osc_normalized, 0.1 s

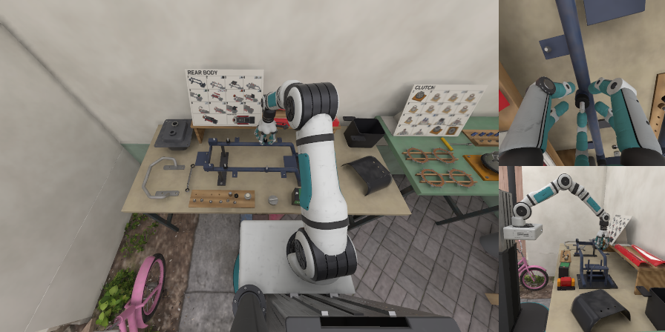R 676 92 170, 0 0 -100, -40 92 0, 46, tips 0 -31 147, 29 -9 146, 18 25 146, -18 25 147, -30 -10 147. Base. Head 0 57. Camera 13 188 906, 54 0 -84, 0 -100 0

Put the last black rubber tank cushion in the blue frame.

[0.000, 0.000, 0.040, 0.000, 0.000, 0.000, 0.41, 0.000, 0.000, 0.000, 0.000, 0.000, 0.000, 0.000, 0.000, 0.000, 0.000, 0.000, 0.000, 0.000, 0.000, 0.000, 0.000, 0.000, 0.000, 0.000, 0.000]
